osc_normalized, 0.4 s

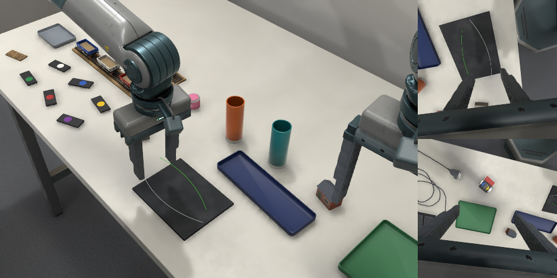R 579 -396 246, 0 0 -100, 0 100 0, 128. L 530 25 82, 2 11 -99, -99 17 0, 60. Camera 166 -479 737, 52 50 -69, 69 -72 -1

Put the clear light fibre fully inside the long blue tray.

[0.000, 0.001, -0.003, 0.000, 0.000, 0.000, -1.00, -0.008, -0.011, -0.019, 0.000, 0.000, 0.000, 0.06]
